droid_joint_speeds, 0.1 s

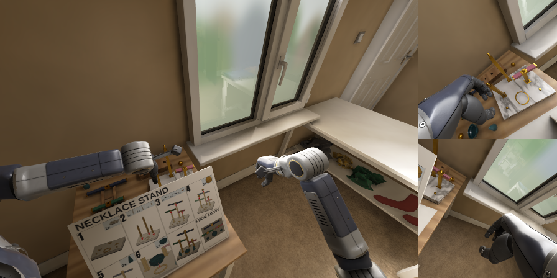R joints 41 40 -53 108 32 -91 10, 504 -165 930, 0 0 -100, 95 30 0, 11, tips 15 29 124, 15 65 125, 6 43 74, -10 40 66, -22 39 60. L joints 55 90 -97 113 51 -84 92, 479 239 940, -2 -2 -100, -87 -49 3, 24, tips 15 -27 125, 23 -66 126, 7 -67 125, -10 -40 66, -22 -39 60. Torso joints 562. Base. Head 4 39. Camera 119 7 1434, 77 6 -63, 7 -100 0

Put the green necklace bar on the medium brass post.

[0.01, -0.03, -0.02, -0.01, -0.02, 0.03, -0.02, 0.89, 0.000, 0.000, 0.000, 0.000, 0.000, 0.000, 0.000, 0.000, 0.000, 0.000, 0.000, 0.000, 0.000, 0.000, 0.000, 0.65, -0.19, -0.29, -0.04, -0.24, 0.47, -0.40, 0.75, 0.000, 0.000, 0.000, 0.000, 0.000, 0.000, 0.000, 0.000, 0.000, 0.000, 0.000, 0.000, 0.000, 0.000, 0.000, 0.011, 0.000, 0.000, 0.00, 0.00, 0.00]
